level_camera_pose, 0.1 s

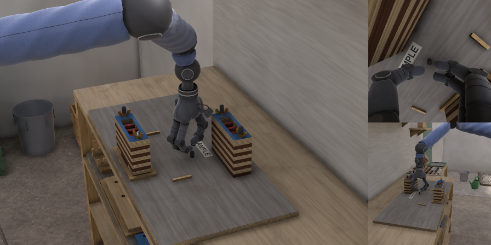R -9 972 1670, 0 100 0, -64 0 -77, 16, tips 0 -20 159, 15 19 160, -15 18 160. Base. Camera 1025, -1 47 88, 100 3 0
R498743667500600500436500423016t500500500i500500500m500500500 B500500500

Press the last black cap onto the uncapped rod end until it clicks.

R498747667501600500436501423016i500500501m500499500
